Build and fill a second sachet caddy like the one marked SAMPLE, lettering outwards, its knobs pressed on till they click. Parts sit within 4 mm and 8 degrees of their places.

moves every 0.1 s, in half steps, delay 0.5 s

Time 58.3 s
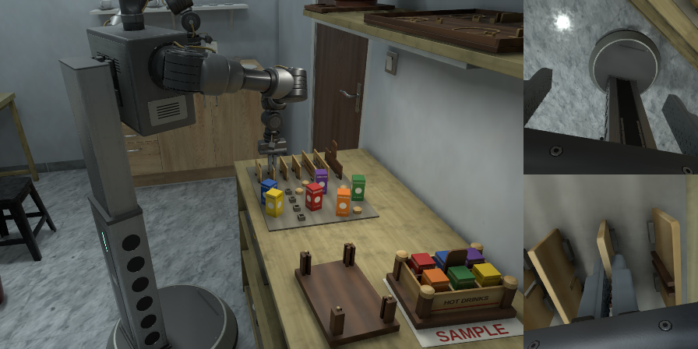C527 R502683608500600500402500481005e517583558 L427594635500600500561500421110e389497677

R518460434500484500500e540462446
R523470408500478500500e549464419
R529474390499474502500
R532476382499472502500
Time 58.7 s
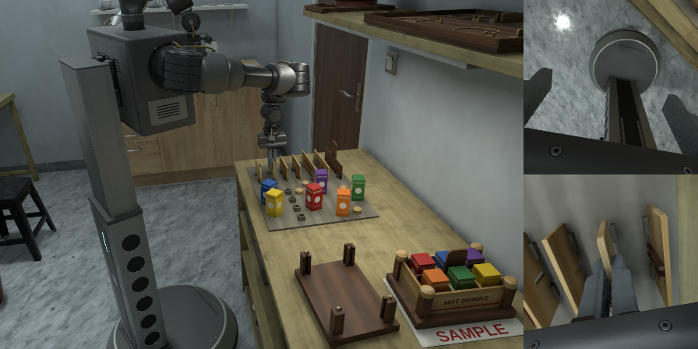C527 R502673607500600500402500480005e520576556 L427594635500600500561500421110e389497677

R532474382500472500500
R530476381498472499500
R530474381498472499500
R530476381497472501500e518472379
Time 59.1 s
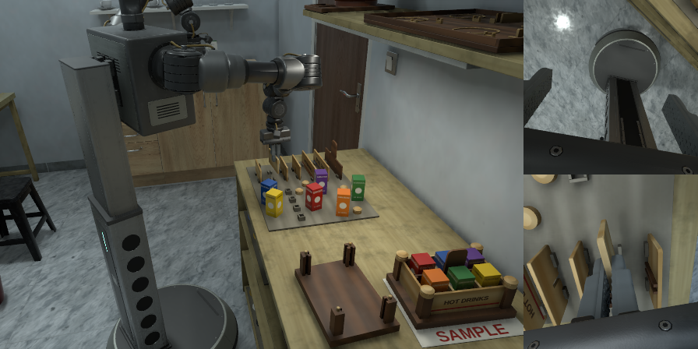C527 R505667594501600501405501470005e527571547 L427594635500600500561500421110e389498677

R532478382500472500500e510468379
R532482382500472500500e501474374
R531486379500472500500
R532490380500472500500
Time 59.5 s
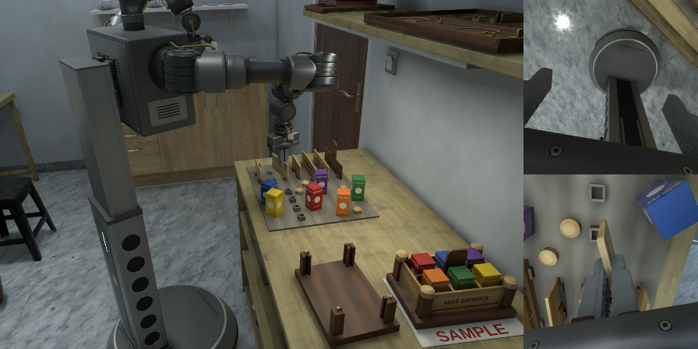C527 R512662571500600501412501452005e535566526 L428594635500600500561500421110e389498677

R530496381500472500500
R530498381498472499500
R531496379498470499500
R533496378498470499500
